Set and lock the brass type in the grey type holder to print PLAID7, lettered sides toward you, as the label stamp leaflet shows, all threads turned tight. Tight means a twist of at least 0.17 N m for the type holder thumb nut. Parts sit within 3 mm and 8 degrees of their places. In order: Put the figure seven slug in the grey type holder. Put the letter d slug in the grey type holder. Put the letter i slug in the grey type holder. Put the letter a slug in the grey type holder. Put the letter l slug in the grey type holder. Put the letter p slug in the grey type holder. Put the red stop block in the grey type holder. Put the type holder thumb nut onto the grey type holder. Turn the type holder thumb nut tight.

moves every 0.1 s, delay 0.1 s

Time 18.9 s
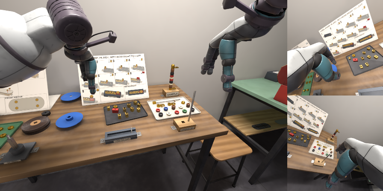C528 R558535349500600501502499600119t521486652i530630654m506630655e653527274 L451555371500600499547499412019t522471654i523417655m508446593e365540297

L549551543501485499500t500492498i501512498m500500498e548482536
L549551543502486499500t500498500i500501500m500500501e554500538
L548549542501487499500i500500501m500500501e558502536
L542544535501488499500t500498501i499496501e554504530
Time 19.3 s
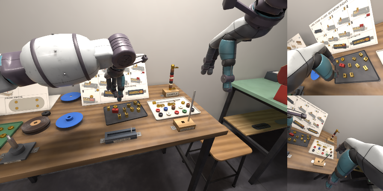C528 R558535349500600501502499600119t521486652i530630654m506630655e653527274 L471575389500600499564499423011t522465653i524423654m508446592e384531312

L534536528502490500500t501491498i501510497m500500498
L522529518502494500500t500498500i500500499m501500500
L512520510501497499500
L503512504i499494502m500500501
